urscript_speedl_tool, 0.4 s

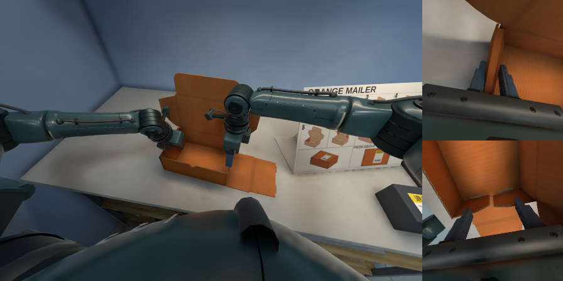R 70 421 329, 1 100 1, 28 -1 96, 78. L -137 472 409, 14 91 39, 96 -2 -29, 23. Base. Camera 508, 0 74 68, 100 0 0

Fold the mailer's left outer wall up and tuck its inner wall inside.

speedl(in_tool([0.000, 0.000, 0.000, 0.00, 0.00, 0.00]), a=5) # right
rq_move(71) # right
speedl(in_tool([-0.002, -0.010, 0.003, 0.00, 0.00, 0.00]), a=5) # left
rq_move(240) # left
set_base([0.000, 0.000, 0.000])
